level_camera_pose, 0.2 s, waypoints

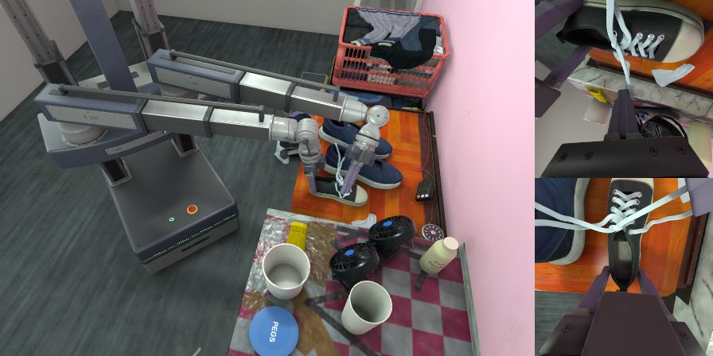R 156 880 642, 20 98 -5, -25 0 -97, 51. L 231 810 565, -37 68 -64, 92 36 -15, 0. Camera 912, -1 80 61, 100 1 0
R539720411520598495475500403051 L558702391463568436592536485000

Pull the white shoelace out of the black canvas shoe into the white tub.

R539720411520598495475500403041 L559702390464567436588502453000
